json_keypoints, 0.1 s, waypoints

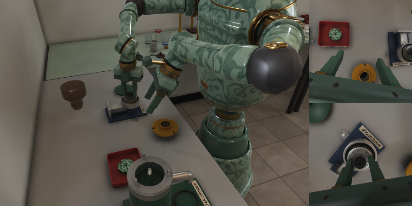R 477 -51 95, 1 -1 -100, -84 54 -1, 33. L 451 166 182, 48 -9 -87, -20 -98 0, 74. Base. Camera 614 769 604, -24 -79 -56, -96 29 -1
{"right": {"points": [476.7, -49.7, 214.5, 500.0, -65.0, 94.8, 455.0, -36.4, 94.3]}, "left": {"points": [393.0, 177.9, 286.4, 441.6, 120.4, 181.8, 460.4, 212.6, 182.2]}, "base": [0.0, 0.0, 0.000]}

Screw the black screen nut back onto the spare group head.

{"right": {"points": [476.4, -50.2, 214.8, 504.0, -53.1, 95.1, 450.9, -48.5, 94.6]}, "left": {"points": [392.3, 177.4, 286.4, 441.3, 119.6, 182.1, 460.5, 211.8, 182.5]}, "base": [0.2, -0.6, 0.000]}
